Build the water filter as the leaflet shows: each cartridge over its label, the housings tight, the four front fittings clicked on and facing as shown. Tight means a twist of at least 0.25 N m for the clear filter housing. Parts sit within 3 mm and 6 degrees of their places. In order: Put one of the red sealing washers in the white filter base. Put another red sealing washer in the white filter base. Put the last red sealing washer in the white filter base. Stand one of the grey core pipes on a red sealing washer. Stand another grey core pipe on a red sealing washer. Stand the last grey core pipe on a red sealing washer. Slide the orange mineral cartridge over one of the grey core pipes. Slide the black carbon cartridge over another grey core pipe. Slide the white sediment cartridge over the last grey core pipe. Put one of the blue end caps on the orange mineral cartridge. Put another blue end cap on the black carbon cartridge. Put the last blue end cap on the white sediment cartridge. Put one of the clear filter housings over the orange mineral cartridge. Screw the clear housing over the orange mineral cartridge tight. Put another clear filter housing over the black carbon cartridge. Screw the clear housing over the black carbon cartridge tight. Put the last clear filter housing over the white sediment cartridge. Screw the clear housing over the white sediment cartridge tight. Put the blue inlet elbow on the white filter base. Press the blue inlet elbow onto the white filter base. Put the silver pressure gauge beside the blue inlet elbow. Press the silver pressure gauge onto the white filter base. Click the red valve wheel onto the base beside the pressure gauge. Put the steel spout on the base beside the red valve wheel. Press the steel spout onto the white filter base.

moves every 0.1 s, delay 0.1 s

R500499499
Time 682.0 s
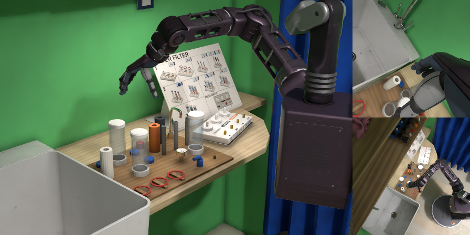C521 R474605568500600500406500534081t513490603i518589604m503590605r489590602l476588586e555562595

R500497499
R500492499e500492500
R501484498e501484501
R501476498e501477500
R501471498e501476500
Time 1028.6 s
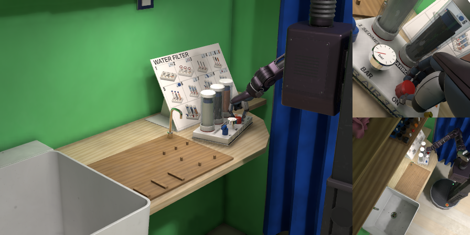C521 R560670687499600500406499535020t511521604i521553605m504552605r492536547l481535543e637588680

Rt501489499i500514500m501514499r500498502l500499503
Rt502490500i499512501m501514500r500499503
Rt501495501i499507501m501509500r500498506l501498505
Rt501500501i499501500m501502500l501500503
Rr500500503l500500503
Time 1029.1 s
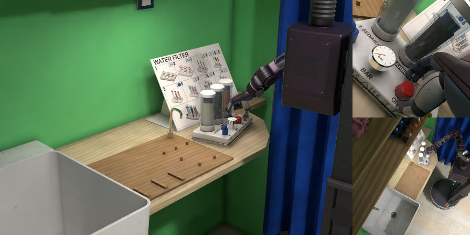C521 R560670687499600500406499535045t512510604i521567606m505567605r492535550l481533546e637588681

Rt500502500r500500502l500500501
Rr500500502l500500501
R500498499t500501500l501500501
R500487499
R500472499
R499455499l500500501
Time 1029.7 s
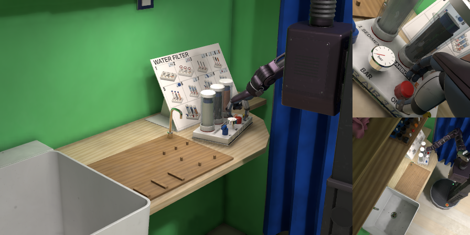C521 R560668687499600500406499535042t513512605i520566605m506567605r492534555l482533549e638587680

R499445499
R499441498
R498441497500499500500
R488445493501493500500
R476451488501487500500
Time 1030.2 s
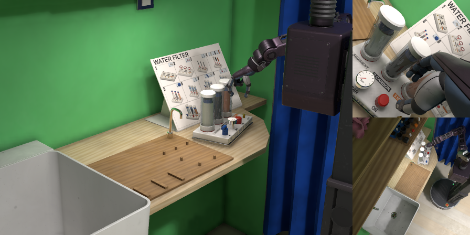C521 R559643687499600500406499534041t513512605i520566605m506567605r492534555l482533550e646579678

R462463482501479499500e469485510
R453475478502475499500e456484513
R447484475502472499500e447484512
R445490474502470500500e443490509
R446497474502470500500
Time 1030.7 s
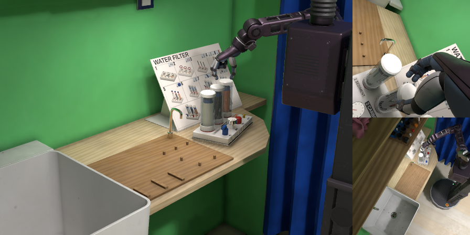C521 R539625677500600503400500495041t513512605i520566605m506567605r492534555l482533550e624571683

R446504474502470501500
R448513474502471501500
R449518475503472501500
R451522475503472501500
R454523477502474501500
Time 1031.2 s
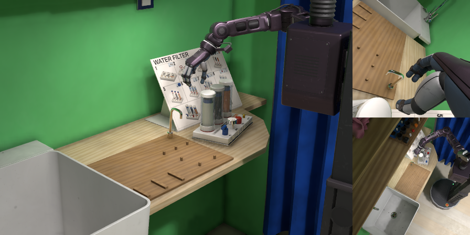C521 R512630665497600506415501447041t513512605i520566605m506567605r492534555l482533550e594577681

R466523482502480501500
R479521489502488501500
R492513495501494501500
hold
R500500499
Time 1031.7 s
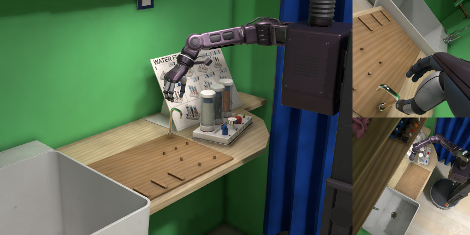C521 R499639659495600506431501428041t513512605i520566605m506567605r492534555l482533550e581584675

hold
hold
R501506499501501501500t500505500i500495500m500495500e501499501
R502512498502501501500
R502517498502501501500t500505500i500495500m500495500
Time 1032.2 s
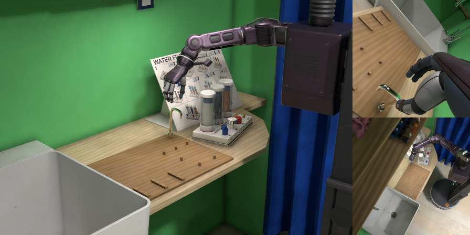C521 R499640659494600506431501428040t513513605i520565605m506566605r492534555l482533550e581584675

R501518498i499499500m500499500
R501518498t501512498i499494499m500495499r500500499l500500499
R501517498t500506499i499497500m500497500r500499500l500499500
R500510499t501515496i499492498m499492498r500500498l500500498
Rt499494501i500502501m500501501r500500501l500500501
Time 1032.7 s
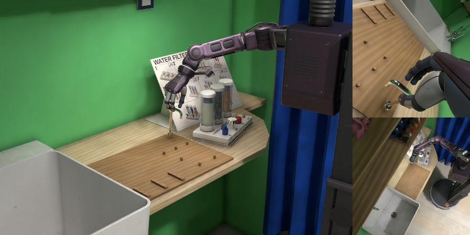C521 R500649658494599508430501428022t513524604i519558605m506559605r492534555l482533549e581589675

hold
Ri501505501
Rm500502500
Rt500505500i500494500m500495500
Ri500495500
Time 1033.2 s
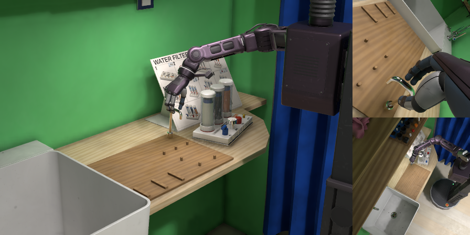C521 R500650659494599508430501428029t512519605i520560605m505560605r492534556l482533550e581589674

Rt500506500i500495500
Rt500505500i500494500m500495500
Rt500504500m500495500
Rt500504500i500494500m500495500
Rt500505500i500494500m500494500
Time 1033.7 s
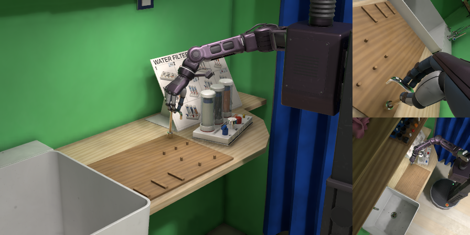C521 R500650659494599508430501428012t512527605i520551606m505551606r492534556l482533550e581589674

Rt500505500i500494500m500494500
Rt501500500m500494500
Rt501505498i499497498m500498498l501500499
Rt501511496i499496498m499497497r500500498l501500498
Rt501516495i499496498m499497497
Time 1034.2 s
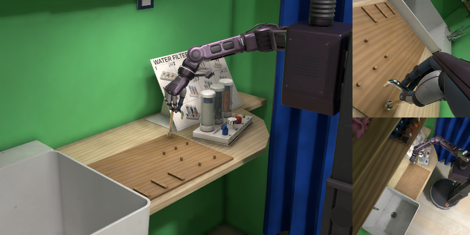C521 R500650658494599508430501428007t513526605i520546606m506546606r492534556l482533550e581589675

R500492498i499495498r500500497l501500498
R501480498i499494498m500495498l500500498
R506466496t502512496m500494497r500500498
R514457493501500499500r500500498l500500498e516471510
R527459489502499498500
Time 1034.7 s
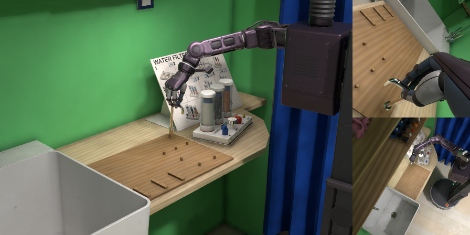C521 R501641658494599508430502428006t512530604i520547606m505548605r492534552l482533547e584583677

R540471484503497497500i498493497r500500498l500500498
R550482481503497496500
R553488480502497495500r500500498l500501498e536484510
R554489480502497495500e537485508
R554490480502496495500e537488506
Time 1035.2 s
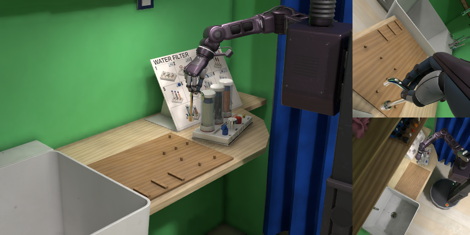C521 R520630652498599513433508426006t512529604i520547605m505548605r492534550l482533545e597574682

R555491484502496495500r500501498l500501499e538492504
R556492492502495495500e544496503
R555495503501495496500e551499501
R552499516499495497500
R547502528498495497500t501512496r499501499
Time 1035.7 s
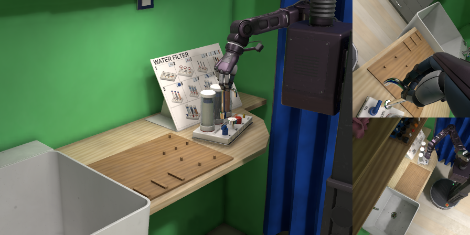C521 R547626647503599516439515422006t512529604i520547605m505548605r492534548l482535543e618570684

R538505539497495498500
R529509547496495499500
R522511552495495501500
R517512553495495501500
R514512554495496501500
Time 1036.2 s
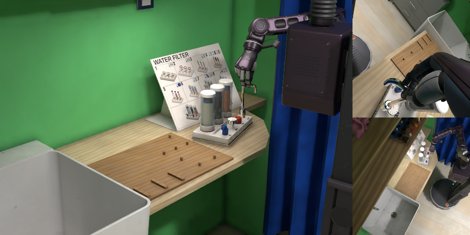C521 R565629666503599510446510416005t512530604i520547605m505548605r491535547l482535543e639575681

R514511554495496501500
R513511553496496502500e489502504
R511512545497497501500e486501505
R508513532498498501500
R505511518499499500500
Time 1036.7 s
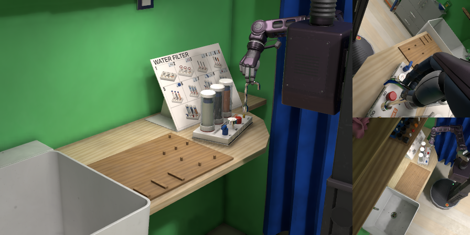C521 R572635694500600501452501412005t512530604i520547605m505548605r491535547l482535543e635578682

R502505507
hold
hold
hold
hold
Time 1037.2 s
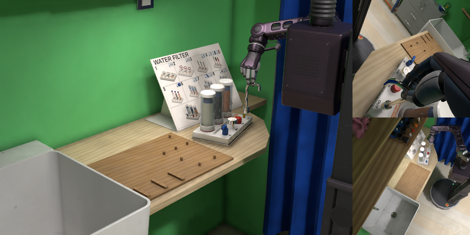C521 R573637697499600500453500412005t512530604i520547605m505548605r491535547l482535543e634578682

R499500500500501500500
R497500501499503501500
R496500502498504501500
R496500502498503501500
R498500500499502500500
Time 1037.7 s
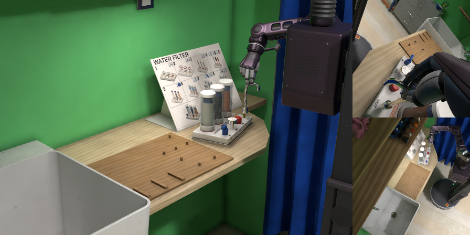C521 R572638698499600499450499414005t512530604i520547605m505548605r491535547l482535543e633578682

hold
hold
hold
R500500499
R500501499
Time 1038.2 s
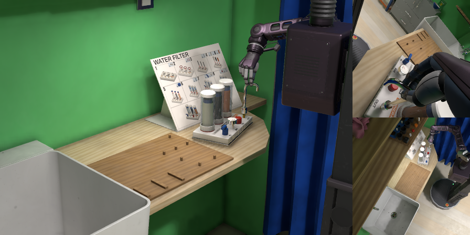C521 R572638698499600498448498415005t512530604i520547605m505548605r491535547l482535543e633579682

R500503499
R500504498
R500504498
R500503499
R500502499
